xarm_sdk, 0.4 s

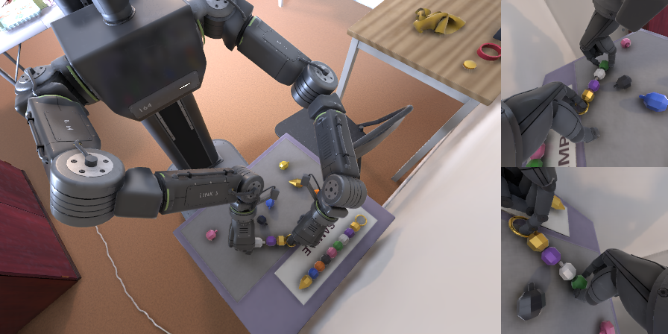R 515 -40 19, -10 -15 -98, 84 -53 0, 10, tips 12 23 104, 13 55 105, 6 38 52, -9 36 47, -18 35 43. L 567 85 18, -24 -4 -97, -36 93 5, 27, tips 13 -12 105, 12 -66 106, 5 -37 62, -9 -34 55, -18 -33 50. Base. Camera 660 -50 711, -42 19 -89, 57 82 -9
right.set_servo_cartesian([514.7, -40.4, 18.7, -179.8, 10.1, 57.7])
right.set_gripper_position(110)
right.move_thumb(12.3, 23.4, 104.3)
right.move_index(12.5, 54.9, 105.2)
right.move_middle(5.8, 38.0, 52.2)
right.move_ring(-8.7, 35.5, 47.1)
right.move_little(-18.2, 34.6, 42.7)
left.set_servo_cartesian([567.4, 85.5, 17.7, 177.1, -13.9, -158.3])
left.set_gripper_position(280)
left.move_thumb(12.7, -12.4, 104.5)
left.move_index(12.4, -66.5, 105.6)
left.move_middle(5.3, -36.5, 62.3)
left.move_ring(-8.8, -34.1, 55.3)
left.move_little(-18.1, -32.8, 50.0)
base.move(0.0, 0.0, 0.0)

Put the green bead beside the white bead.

right.set_servo_cartesian([515.3, -37.1, 18.0, -179.7, 10.1, 55.6])
right.set_gripper_position(0)
right.move_thumb(13.4, 36.9, 100.6)
right.move_index(14.4, 42.1, 101.3)
right.move_middle(5.8, 38.1, 52.2)
right.move_ring(-8.4, 35.3, 47.3)
right.move_little(-17.8, 34.6, 42.6)
left.set_servo_cartesian([567.2, 85.0, 18.1, 177.0, -14.0, -158.3])
left.set_gripper_position(283)
left.move_thumb(12.8, -12.4, 104.5)
left.move_middle(5.3, -36.5, 62.4)
left.move_ring(-8.9, -34.6, 55.2)
left.move_little(-17.7, -32.8, 49.6)
base.move(-0.1, -0.3, 0.0)
